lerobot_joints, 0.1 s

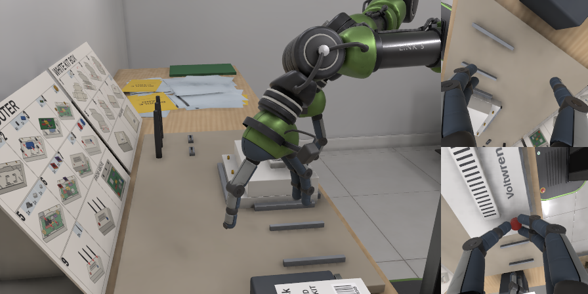R joints -50 4 84 -36 -70 -112, 408 74 108, -2 0 -100, -98 19 2, 10, tips 0 -14 145, 12 14 147, -12 12 146. L joints 1 -2 90 -19 -52 -149, 511 257 108, 0 0 -100, 91 42 0, 122, tips 0 70 145, 12 -69 146, -12 -69 146. Torso joints 776. Base. Camera 643 804 435, -10 -92 -38, -99 11 -1
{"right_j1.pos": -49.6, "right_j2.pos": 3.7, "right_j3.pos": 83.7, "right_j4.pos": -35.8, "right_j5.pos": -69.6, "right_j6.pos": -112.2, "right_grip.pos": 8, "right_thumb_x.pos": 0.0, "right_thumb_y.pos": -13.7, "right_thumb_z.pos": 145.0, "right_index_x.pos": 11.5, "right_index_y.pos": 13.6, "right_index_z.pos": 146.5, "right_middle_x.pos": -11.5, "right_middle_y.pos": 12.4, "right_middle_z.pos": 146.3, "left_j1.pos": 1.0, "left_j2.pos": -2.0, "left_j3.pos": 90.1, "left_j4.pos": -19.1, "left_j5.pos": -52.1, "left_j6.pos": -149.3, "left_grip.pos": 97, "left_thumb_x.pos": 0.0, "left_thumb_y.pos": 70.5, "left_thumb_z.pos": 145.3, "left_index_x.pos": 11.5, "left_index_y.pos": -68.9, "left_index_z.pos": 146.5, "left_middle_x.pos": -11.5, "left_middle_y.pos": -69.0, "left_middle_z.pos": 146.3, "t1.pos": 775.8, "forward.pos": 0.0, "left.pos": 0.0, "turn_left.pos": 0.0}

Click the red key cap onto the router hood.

{"right_j1.pos": -49.7, "right_j2.pos": 3.6, "right_j3.pos": 83.5, "right_j4.pos": -35.9, "right_j5.pos": -69.4, "right_j6.pos": -112.0, "right_grip.pos": 0, "right_thumb_x.pos": 0.0, "right_thumb_y.pos": -4.3, "right_thumb_z.pos": 141.5, "right_index_x.pos": 11.5, "right_index_y.pos": 4.7, "right_index_z.pos": 143.4, "right_middle_x.pos": -11.5, "right_middle_y.pos": 4.5, "right_middle_z.pos": 143.3, "left_j1.pos": 1.0, "left_j2.pos": -2.0, "left_j3.pos": 90.1, "left_j4.pos": -19.1, "left_j5.pos": -52.1, "left_j6.pos": -149.3, "left_grip.pos": 97, "left_thumb_x.pos": 0.0, "left_thumb_y.pos": 70.2, "left_thumb_z.pos": 145.4, "left_index_x.pos": 11.5, "left_index_y.pos": -68.8, "left_index_z.pos": 147.3, "left_middle_x.pos": -11.5, "left_middle_y.pos": -69.0, "left_middle_z.pos": 146.3, "t1.pos": 775.7, "forward.pos": 0.0, "left.pos": 0.1, "turn_left.pos": 0.0}
